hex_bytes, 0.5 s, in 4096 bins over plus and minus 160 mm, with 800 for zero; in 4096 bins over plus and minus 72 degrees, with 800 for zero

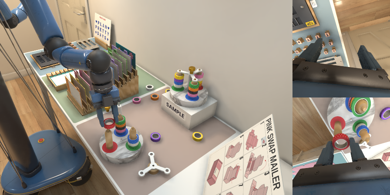R -131 545 610, 9 98 -19, 90 0 43, 43. L -738 524 1675, 3 100 9, -22 -8 97, 94. Base. Camera 1573, 1 58 81, 100 -1 0

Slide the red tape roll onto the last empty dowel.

7DB7A5852800800800987800800800800800800000800800800
